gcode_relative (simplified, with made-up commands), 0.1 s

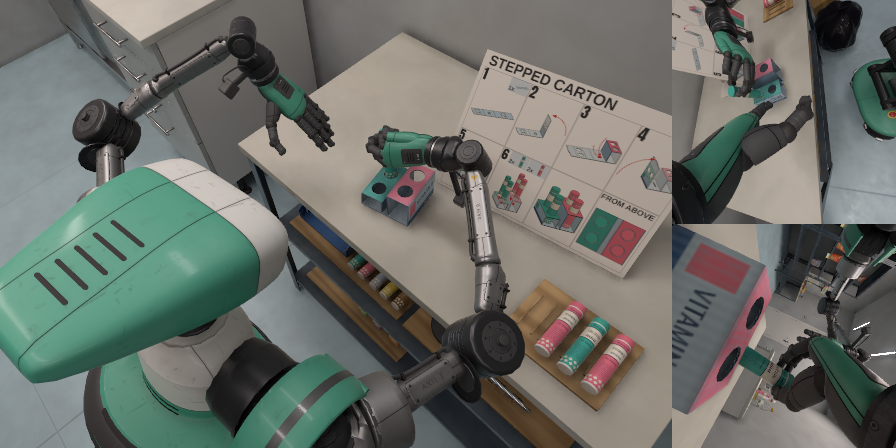R 630 86 133, 52 79 -31, -84 54 -3, 23, tips 16 28 124, 24 66 125, 7 65 125, -10 43 56, -22 42 51. L 489 259 162, -13 30 -94, -38 86 33, 62, tips 90 -72 73, 27 -144 97, 4 -153 102, -18 -144 98, -39 -125 83. Base. Camera 59 -368 878, 37 44 -82, 65 -75 -10

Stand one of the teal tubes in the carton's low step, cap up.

T1 G91 G1 X-3.0 Y-4.6 Z-4.1 A3.1 B-1.7 C0.0 S7.8
T2 G91 G1 X0.0 Y0.0 Z0.0 A0.0 B0.0 C0.0 S61.8
